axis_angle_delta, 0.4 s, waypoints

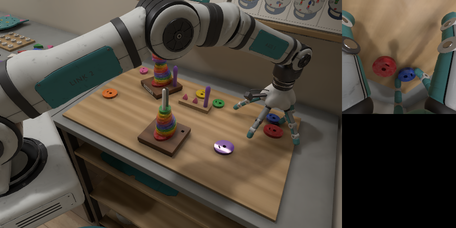R 787 -100 31, 5 1 -100, 99 15 5, 124, tips 0 -118 127, 112 -36 129, 30 37 148, -28 34 146, -112 -36 129. Base. Camera 157 -408 570, 44 62 -65, 83 -56 3

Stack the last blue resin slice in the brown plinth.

position: -4.6 1.2 6.3; rotation: -0.01 -0.01 -1.00 7.8; gripper: 10.9; thumb: 0.0 0.0 0.0; index: 0.0 0.0 0.0; middle: -1.1 -0.2 -0.1; ring: 1.2 -0.3 -0.2; little: 0.1 0.1 0.0
base: 0.0 0.0 0.0
